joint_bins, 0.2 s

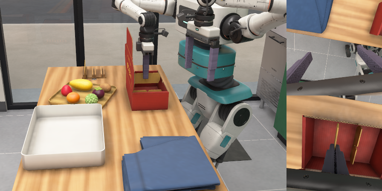R joints 98 18 -96 112 -83 84 -69, 352 -22 93, 0 -1 -100, 32 95 -1, 2. L joints -4 117 22 116 122 -92 33, 339 365 249, 0 0 -100, 0 -100 0, 128. Torso joints 314. Base. Camera 1058 1345 691, -41 -81 -41, -90 44 3

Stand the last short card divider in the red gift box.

120 127 120 128 117 121 129 0 128 128 128 128 128 128 128 255 128 128 128 128
